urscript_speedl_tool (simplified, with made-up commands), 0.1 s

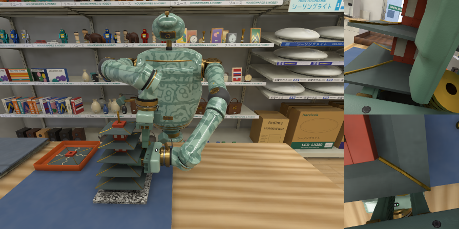R -89 284 478, -8 100 0, -4 0 100, 22. L -159 326 460, -100 -1 3, 3 0 100, 45. Base. Camera 459, 0 36 93, 100 0 0

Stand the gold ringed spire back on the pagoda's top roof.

right: speedl(in_tool([-0.007, 0.001, -0.033, 0.00, 0.00, 0.00]), a=5)
right: rq_move(255)
left: speedl(in_tool([0.000, 0.000, 0.000, 0.00, 0.00, 0.00]), a=5)
left: rq_move(173)
set_base([0.000, 0.000, 0.00])
